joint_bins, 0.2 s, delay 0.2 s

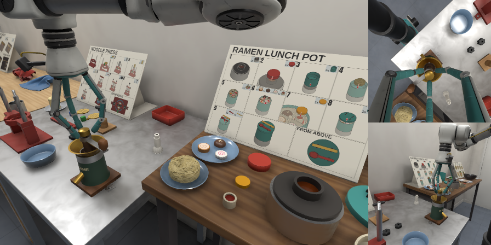R joints 72 22 -100 134 66 -90 94, 316 46 168, 0 0 -100, 94 34 0, 35, tips 0 -24 199, 21 12 200, -21 12 200. Torso joints 486. Camera 84 -437 441, 72 51 -47, 58 -81 0

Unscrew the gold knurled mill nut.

118 127 137 127 124 118 209 42 128 130 127 125 126 128 131 126 128 127
